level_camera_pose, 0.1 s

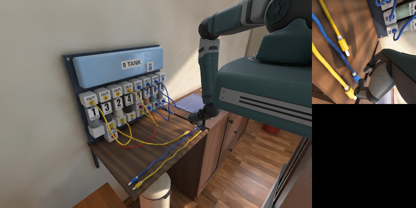R 238 531 741, 33 89 31, -68 0 73, 11, tips 17 29 106, 17 65 107, 6 44 74. Camera 550, -1 45 89, 100 2 0
R559633435533589531432500573011t500500500i500500500m500500500

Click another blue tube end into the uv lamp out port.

R558635436533589531432500573011t499500500
